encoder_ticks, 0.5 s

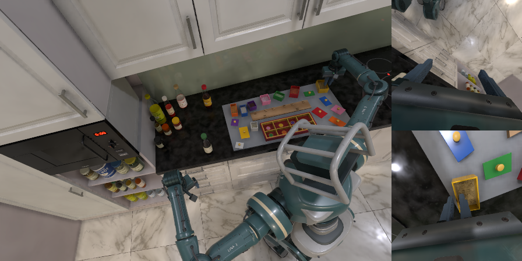R joints -44 107 28 55 110 -84 15, 392 -670 55, 0 1 -100, 65 76 1, 14. L joints 5 111 14 108 116 -101 23, 336 421 204, 0 0 -100, 0 100 0, 110. Torso joints 269. Base. Camera -18 378 1118, 55 -17 -82, -57 -80 -21
1550,3265,2368,2671,3303,1095,2213,14,2108,3310,2210,3281,3373,900,2305,110,269,0,0,2048

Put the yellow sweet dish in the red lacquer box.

1541,3264,2366,2675,3304,1106,2215,0,2108,3310,2210,3281,3373,900,2305,110,269,0,0,2048
